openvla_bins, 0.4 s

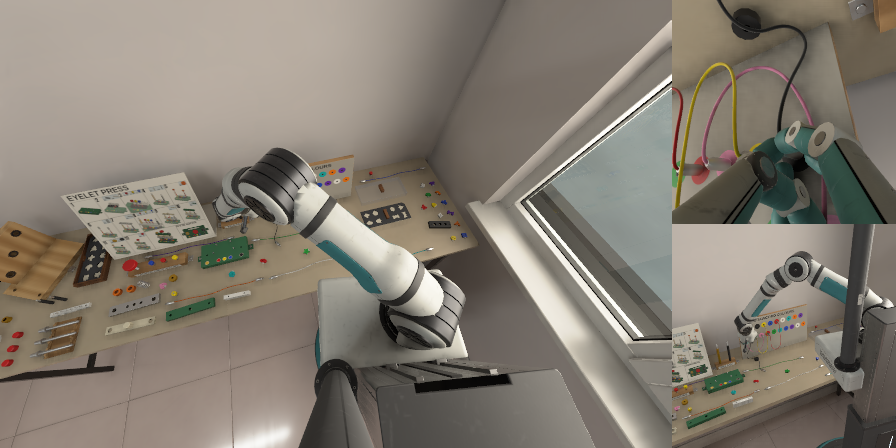R -314 -89 940, 9 -16 98, -39 -91 -11, 36, tips 0 28 100, 5 -4 144, 15 20 146, -16 20 146, -6 -4 144. Base. Camera 917, 0 -49 -87

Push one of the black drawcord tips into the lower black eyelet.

131 139 123 128 128 128 92 128 128 128 128 128 128 128 128 128 128 128 128 128 128 128 129 128 128
